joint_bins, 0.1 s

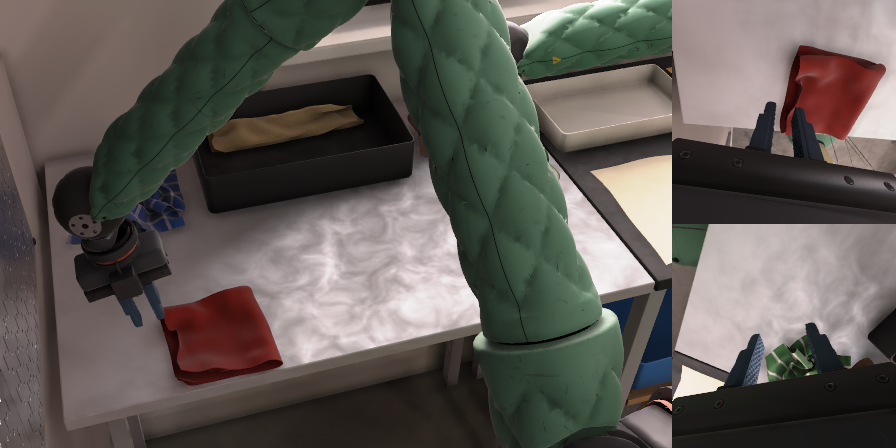R joints 117 8 -105 99 -65 77 -63, 651 203 143, 0 -1 -100, 55 84 0, 50. L joints 145 11 121 114 41 53 -75, 464 706 83, 4 -18 -98, 21 -96 18, 20. Torso joints 550. Camera -356 519 943, 75 -7 -66, -9 -100 0

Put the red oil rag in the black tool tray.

128 128 128 128 128 128 128 115 128 124 129 132 130 124 128 84 128
